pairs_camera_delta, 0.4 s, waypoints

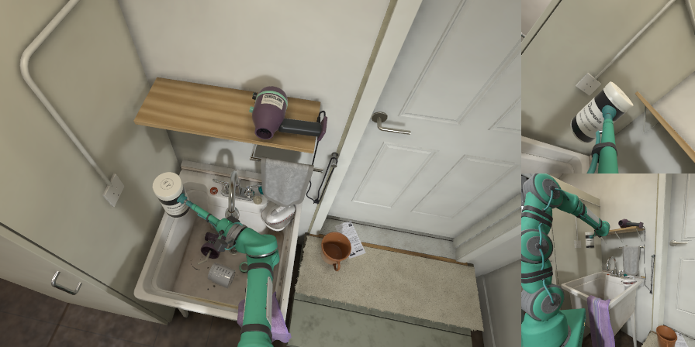R -245 75 986, -81 -44 39, 27 -87 -42, 0. Camera 1661, 1 -53 -85

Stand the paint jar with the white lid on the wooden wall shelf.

position x=+20 y=-106 z=-105 rotation rx=+0.3 ry=+7.2 rz=+12.4
